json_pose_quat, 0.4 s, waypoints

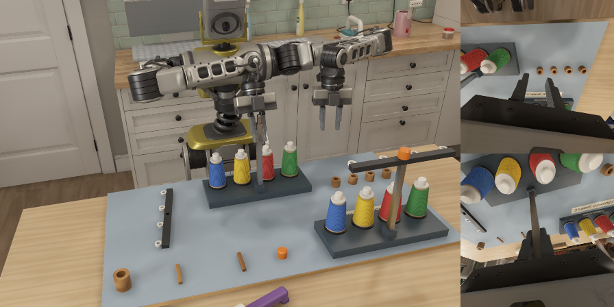R 393 19 1101, 42 1 -91, 0 100 1, 14. L 332 260 1074, 10 -2 -99, 25 97 0, 34. Base. Camera 1401 -266 1652, -85 17 -50, 22 98 -4
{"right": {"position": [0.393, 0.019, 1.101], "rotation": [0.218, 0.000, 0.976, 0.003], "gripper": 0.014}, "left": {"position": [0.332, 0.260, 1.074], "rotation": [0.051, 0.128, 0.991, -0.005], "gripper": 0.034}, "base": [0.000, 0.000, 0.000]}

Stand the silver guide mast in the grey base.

{"right": {"position": [0.393, 0.019, 1.093], "rotation": [0.217, 0.001, 0.976, 0.003], "gripper": 0.000}}
